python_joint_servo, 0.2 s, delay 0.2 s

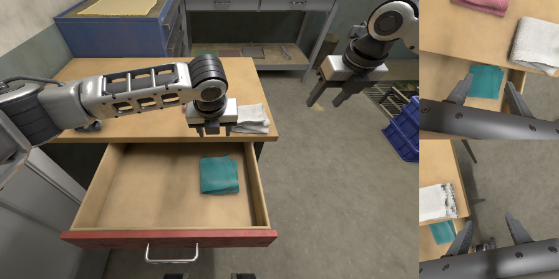R joints 87 58 -82 97 82 -85 -142, 508 -296 932, 23 2 -97, 2 -100 -2, 60. L joints 75 15 -82 96 59 -87 -101, 468 -14 860, 31 -8 -95, -2 -100 8, 60. Torso joints 358. Base. Head 0 49. Camera 118 0 1228, 66 0 -75, 0 -100 0
right.servo_j([1.526, 1.010, -1.435, 1.691, 1.431, -1.481, -2.480])
right.gripper.move(0.060)
left.servo_j([1.308, 0.270, -1.440, 1.683, 1.036, -1.515, -1.764])
left.gripper.move(0.060)
torso.move(0.358)
base.move(0.000, 0.000, 0.000)
head.move(-0.001, 0.851)

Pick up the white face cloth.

left.servo_j([1.367, 0.058, -1.372, 1.208, 1.186, -1.464, -2.086])
head.move(-0.003, 0.853)
